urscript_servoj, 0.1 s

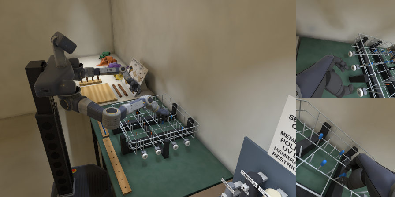R joints 42 87 -95 78 64 -49 37, 647 -195 150, 8 0 -100, 98 17 7, 1, tips 16 36 124, 16 58 125, 7 45 63, -10 43 55, -22 42 51. L joints 69 71 -84 76 114 -62 32, 537 251 172, -16 -87 -47, -90 -6 43, 46, tips 14 -16 124, 23 -77 125, 6 -78 125, -10 -40 66, -22 -39 59. Torso joints 575. Base. Camera 264 -1349 986, 21 85 -48, 97 -23 0
servoj([0.7244, 1.5101, -1.6611, 1.3578, 1.1088, -0.8530, 0.6423]) # right
rq_move(253) # right
set_thumb([0.016, 0.036, 0.124]) # right
set_index([0.016, 0.058, 0.125]) # right
set_middle([0.007, 0.045, 0.063]) # right
set_ring([-0.010, 0.043, 0.055]) # right
set_little([-0.022, 0.042, 0.051]) # right
servoj([1.2030, 1.2415, -1.4717, 1.3304, 1.9896, -1.0776, 0.5500]) # left
rq_move(132) # left
set_thumb([0.014, -0.016, 0.124]) # left
set_index([0.023, -0.077, 0.125]) # left
set_middle([0.006, -0.078, 0.125]) # left
set_ring([-0.010, -0.040, 0.066]) # left
set_little([-0.022, -0.039, 0.059]) # left
set_torso([0.575])
set_base([0.000, 0.000, 0.0000])

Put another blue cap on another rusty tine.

servoj([0.7250, 1.5129, -1.6580, 1.3585, 1.1118, -0.8554, 0.6401]) # right
rq_move(247) # right
set_thumb([0.015, 0.033, 0.124]) # right
set_index([0.016, 0.060, 0.125]) # right
set_ring([-0.010, 0.043, 0.056]) # right
set_base([0.000, 0.000, 0.0001])
